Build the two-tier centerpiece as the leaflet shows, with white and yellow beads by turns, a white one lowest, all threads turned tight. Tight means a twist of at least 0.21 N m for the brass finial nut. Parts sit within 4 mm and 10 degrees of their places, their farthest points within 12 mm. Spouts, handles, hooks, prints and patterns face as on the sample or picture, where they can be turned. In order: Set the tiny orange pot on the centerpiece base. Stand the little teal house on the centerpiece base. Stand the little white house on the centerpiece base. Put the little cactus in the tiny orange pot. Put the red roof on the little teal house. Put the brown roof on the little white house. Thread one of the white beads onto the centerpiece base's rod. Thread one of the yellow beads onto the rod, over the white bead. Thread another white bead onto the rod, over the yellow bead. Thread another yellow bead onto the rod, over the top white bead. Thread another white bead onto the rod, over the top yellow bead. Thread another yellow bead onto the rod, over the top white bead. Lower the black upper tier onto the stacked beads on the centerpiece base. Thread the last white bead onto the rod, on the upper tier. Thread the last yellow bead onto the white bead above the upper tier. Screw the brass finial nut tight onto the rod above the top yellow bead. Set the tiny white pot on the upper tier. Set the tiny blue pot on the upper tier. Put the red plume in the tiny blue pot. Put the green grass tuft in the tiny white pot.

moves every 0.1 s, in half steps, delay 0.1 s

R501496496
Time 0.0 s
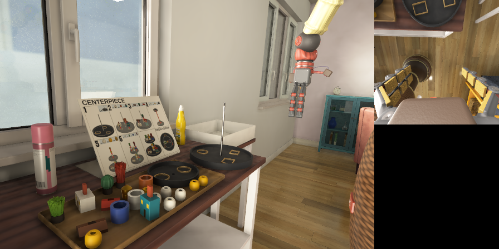C511 R610526472500600500554500584132e622379403

B503500500
B511500500
R498498499 B521500500
B529500500
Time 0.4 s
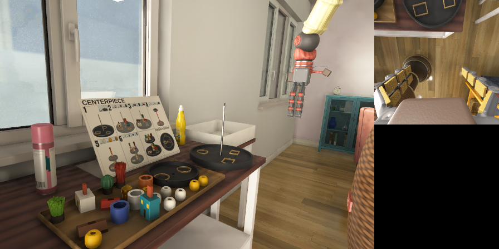C511 R608526473500600500554500584132e621379404

B532500500
B530500500
B523500500
B514500500
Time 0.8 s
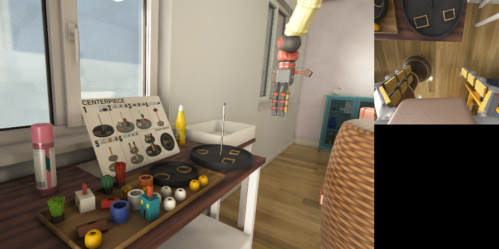C511 R597527481501600500554500584132e610380411

hold
hold
hold
hold
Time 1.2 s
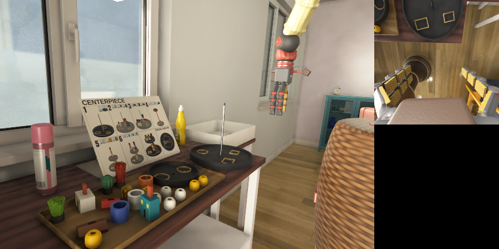C511 R595526482500600500554500584132e608379412

hold
R499478498
R498454493500500500460
R479440484502504501460
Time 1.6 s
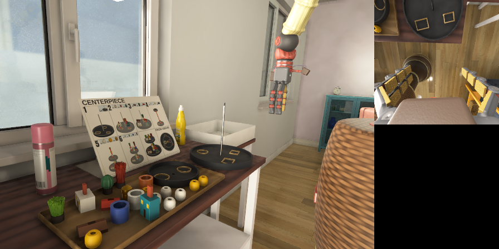C511 R595525482500600500554500584132e607379412

R453444473500508500460
R425464463500512500500
R408488457498514499500
R401510453498514501460
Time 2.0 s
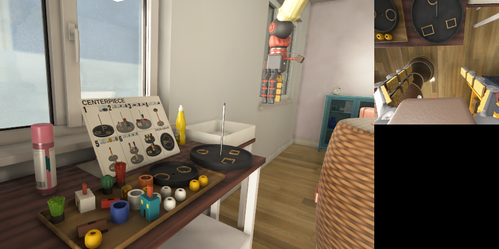C511 R583515476501600501560499580126e605374403

R403518453499514502460
R406524450499514502460
R406524450499514502460
R404526449499514502460
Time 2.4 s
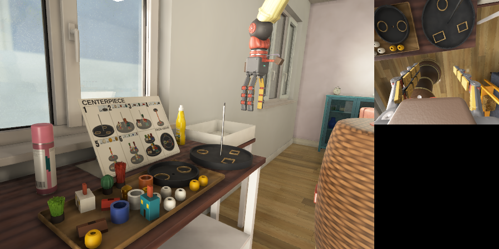C511 R562519467501600500568499573091e596375401

R403528453499514502469
R403528453499514502500
R403528451499514502500
R403526451499514504500
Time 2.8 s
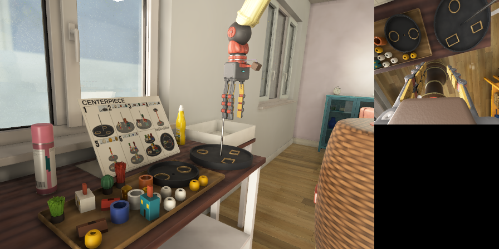C511 R541525457502600500575499566055e585378401

R403528451499514504500
R405528454501516502500
R405528454499516502500
R403528453499514502500
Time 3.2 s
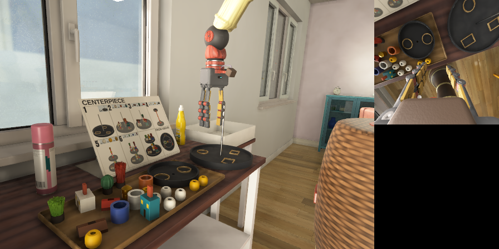C511 R520532448501600501582499557056e572383400

R403528453499514502500
R405528454499514502500
R404526456499514504500
R404528456499514504500
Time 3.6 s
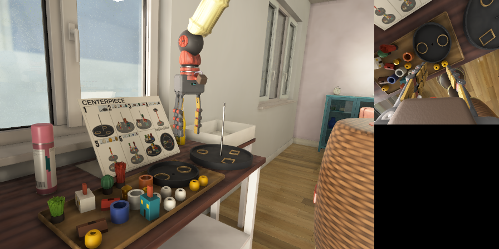C511 R499538438502600500588499548056e559390398

R406534456499516502500
R410544457499514502500
R415552461499512502500
R430566467499510504500
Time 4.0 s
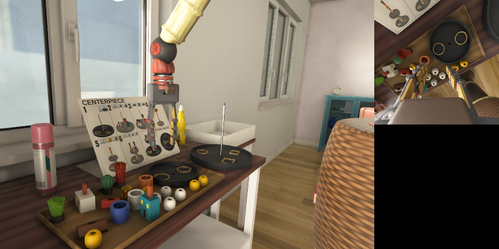C511 R481545430502600500592499540056e545400395

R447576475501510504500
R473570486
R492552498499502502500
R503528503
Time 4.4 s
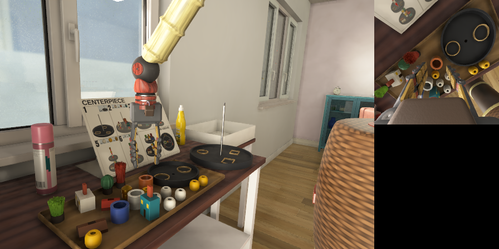C511 R469561424501600500594499534056e534413394

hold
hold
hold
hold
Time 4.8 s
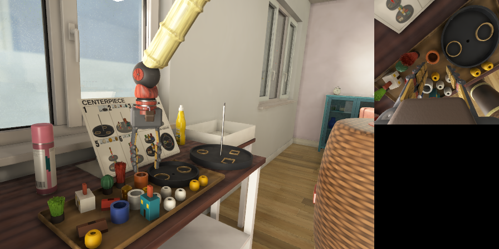C511 R469564424501600500594500533056e533416395

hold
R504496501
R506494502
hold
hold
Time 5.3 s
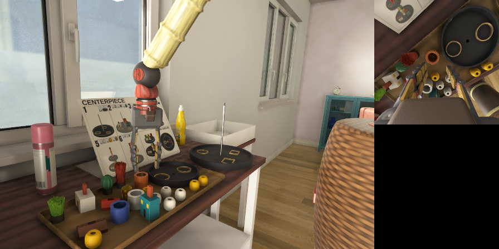C511 R469564425500600500594500534056e533416395

hold
R502480501
R501464502500504500500
R499458504499514502500
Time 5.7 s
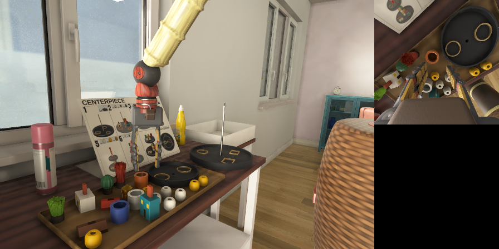C511 R469561425500600500594500533056e534415395

R498468506500526500500
R496478507500532500500
R494486507500536500500
R496488507500536500500
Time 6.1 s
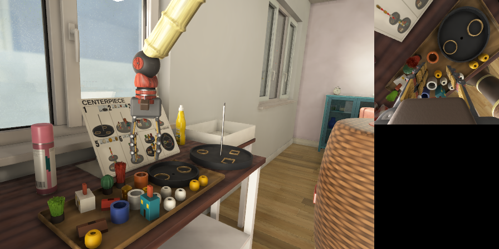C511 R468556426500600500599500515056e536411394

R495486509500536500500
R495484509500536500500
R496484507500536500500
R496486507500536500500
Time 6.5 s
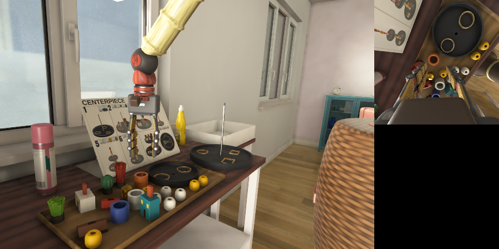C511 R467554427500600500600500491056e536411395

R494488507500536500500
R494486507500536500500
R496486507500536500500
R496494507500534500500
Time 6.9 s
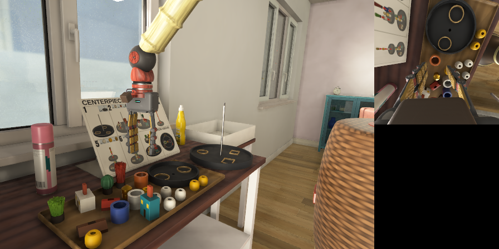C511 R465551429500600500592500462056e536411395

R496504507500530500500
R499518504500518500500
R501526502
R504520499
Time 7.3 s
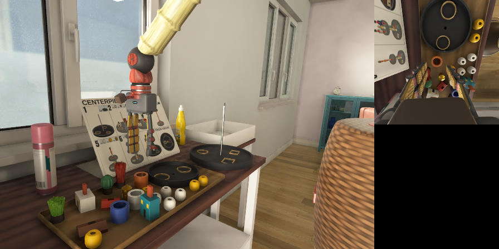C511 R464553430501600500584499446056e534413396

R502504501501500502500
hold
hold
hold
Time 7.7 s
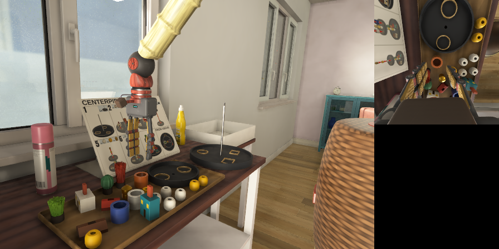C511 R464556430500600500584500446056e534414396

hold
R502512501
R504530501
R504554499
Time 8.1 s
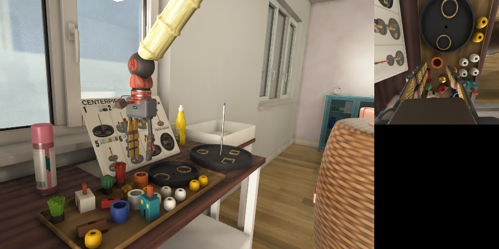C511 R464558430500600500584500446056e533415396

R504564501
R504560501
R502544501
R504534499
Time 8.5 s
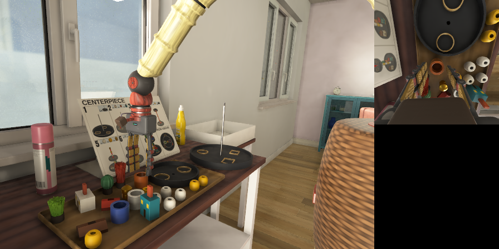C511 R464570430500600500584500446056e530424398

R504526499
R502514501
hold
hold
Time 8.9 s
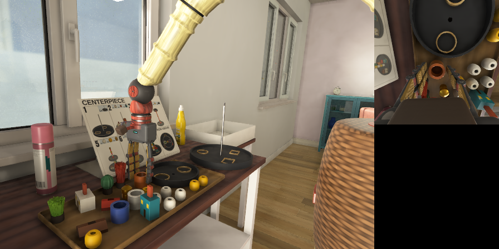C511 R464576430500600500584500446056e528428399

R504496499500500500486
hold
hold
hold
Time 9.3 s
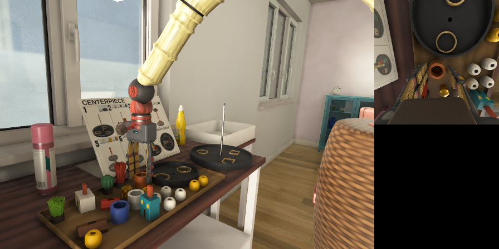C511 R464576430500600500584500446056e528428399

hold
hold
hold
hold
R504478501
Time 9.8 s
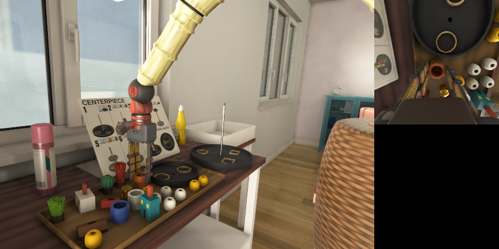C511 R464576430500600500584500446045e528428399

R502456501
R501432502
R504422501
R505414503
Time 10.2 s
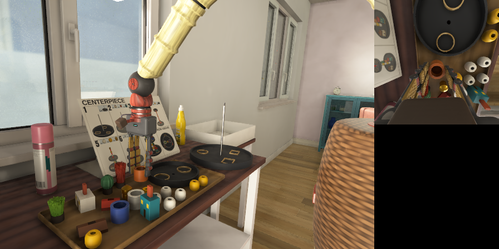C511 R464569430500600500584500446045e530423398

R510414511
R524424535
R537438562498498499500
R553460580498496499500
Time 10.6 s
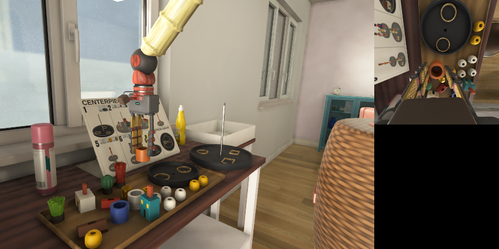C511 R466552433500600501584501446045e536411397

R559476590500496500500
R560490593501496498500
R558496592
R561502591502496501500
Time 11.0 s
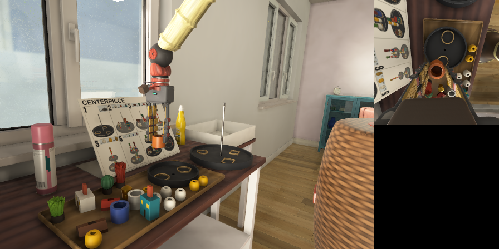C511 R477547451500600499586500448045e544408406

R561502591502496501500
R561502591500496500500
R560502593500496500500
R560504593502496501500
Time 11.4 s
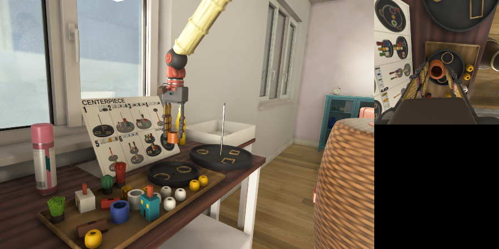C511 R490548471500600499587500451045e550410417

R559502590
R559502588502496499500
R559502590
R559506590502496501500
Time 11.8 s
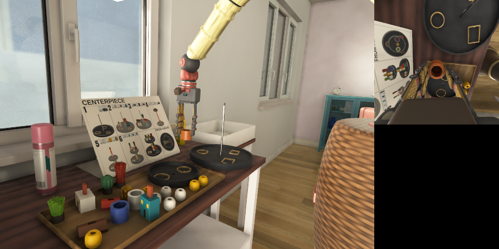C511 R503549490500600499588500453045e557414427

R557510588502496501500
R555518587502496501500
R555530581
R546548568502496501500
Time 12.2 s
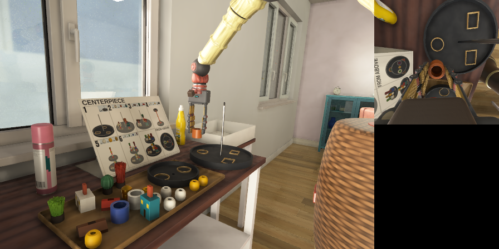C511 R515552510500600499590500456045e563422438

R534562551
R520562526
R506546508502500499500
R499522496
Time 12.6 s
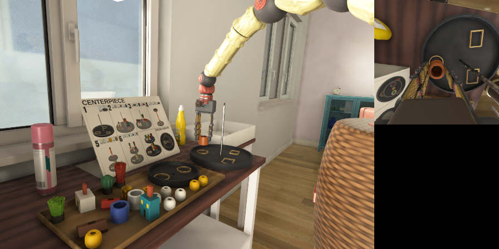C511 R523563521500600499590500457045e566435446

hold
hold
hold
hold
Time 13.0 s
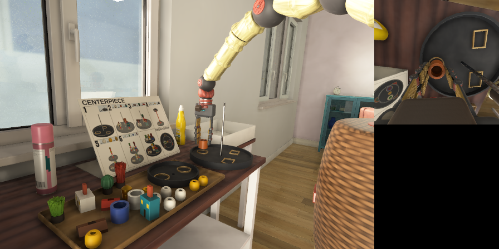C511 R523568522500600500590500457045e566437447

hold
R499494496
R498494493
hold
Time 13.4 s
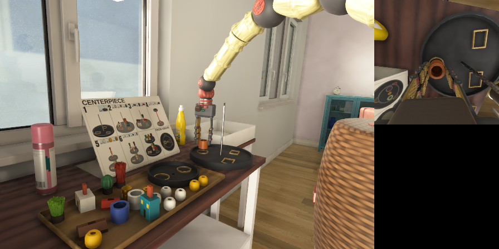C511 R523568522500600500590500457045e566437447

hold
hold
R502504499
R502512499
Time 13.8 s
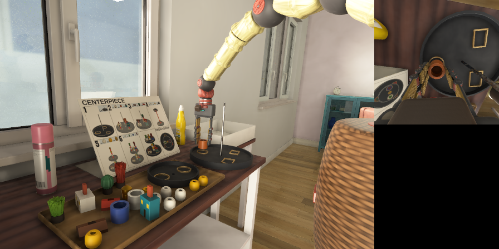C511 R522568521500600500590500457045e565437447

R501518496
R501514498
R501512498
R501510496
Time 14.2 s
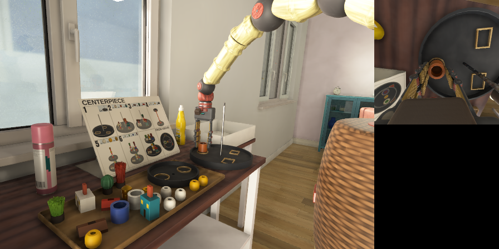C511 R522572522500600500590500457045e565440447

hold
hold
R501496498
hold
R501496498500500500510
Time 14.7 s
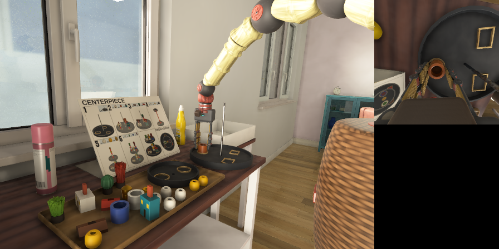C511 R522574521500600500590500457045e565441448

hold
hold
hold
hold
hold
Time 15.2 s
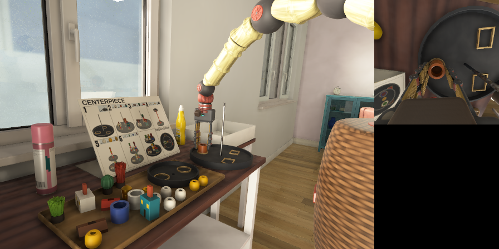C511 R522574522500600500590500457047e565442448

hold
hold
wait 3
R501476496
R501452496500500500485
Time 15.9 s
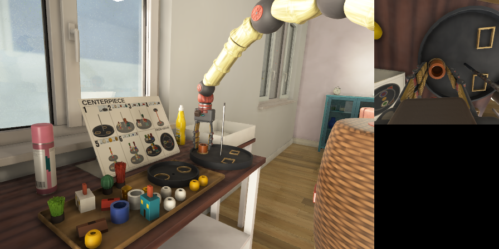C511 R522574521500600500590500457055e565442448

R499426489502498501500
R495416474500494500500
R485418446500488500500
R476432419498480499500
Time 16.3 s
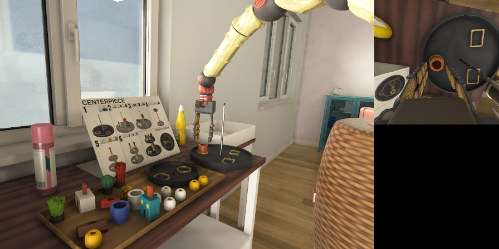C511 R522561520500600501591501459053e566431444

R471452399498476499500
R466466394498474499500
R467480390498472499500
R467484390498472499500
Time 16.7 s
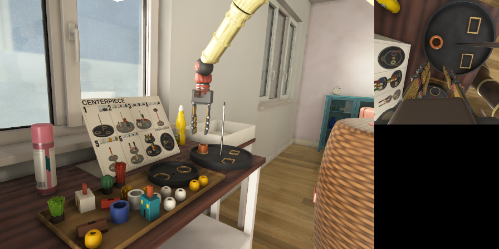C511 R516551500500600500597500474040e564415433

R467486390498472499500
R467486390500472500500
R467486390500472500500
R468488388498472499500
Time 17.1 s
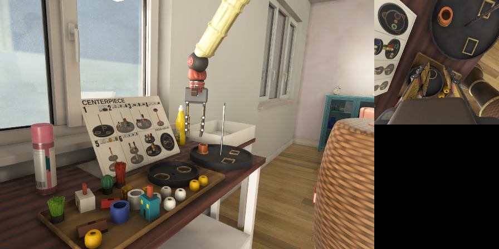C511 R508548478500600501600500495040e560406420

R467488390498472499500
R467488392498472499500
R467486392498472501500
R467488390498472501500
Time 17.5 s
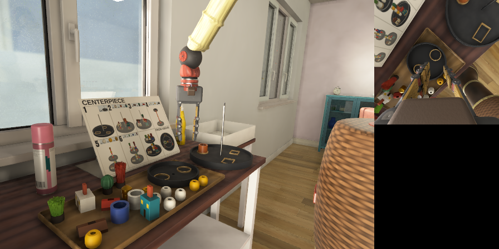C511 R502546457500600501599500513040e556400408

R467488390498472499500
R467486392498472499500
R469486392498474499500
R469488392498474501500
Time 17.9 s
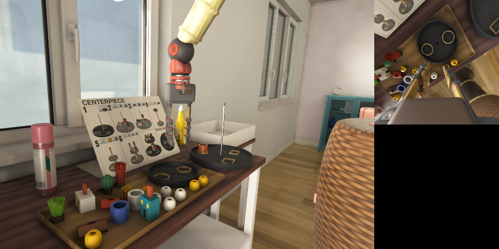C511 R493544431501600501593499536040e552395395

R469490392498472501500
R468492394498472501500
R468500394498472499500
R470514397498472499500
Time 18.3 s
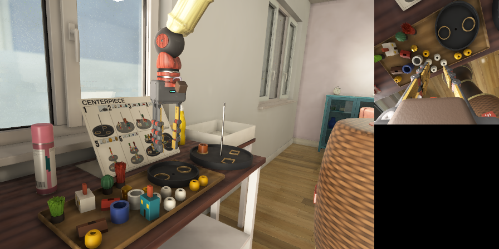C511 R485542408500600501584500554040e549393383

R474536412498478501500
R481556433498484501500
R489558462499490502500
R497548487
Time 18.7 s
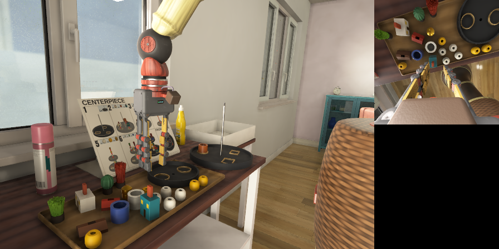C511 R479550389501600500574499567040e542398374

R504526501
R505508503
hold
hold
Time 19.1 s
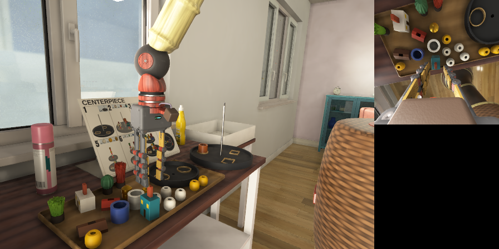C511 R479557388500600500573500568040e539402374

hold
hold
R501496502
R503496505
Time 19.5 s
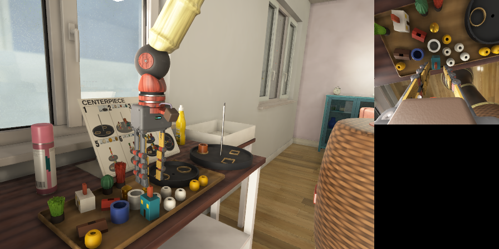C511 R478557387500600500573500568040e539402374

hold
R504496501
hold
hold
R501512498
